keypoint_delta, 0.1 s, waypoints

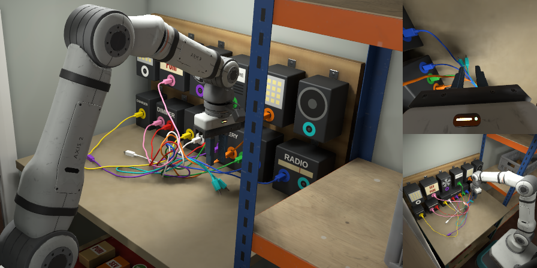R 58 564 1156, 0 100 -1, -80 0 -59, 25. Camera 667, 2 40 92, 100 -4 0

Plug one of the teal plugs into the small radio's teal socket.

R467526475534485535536503555
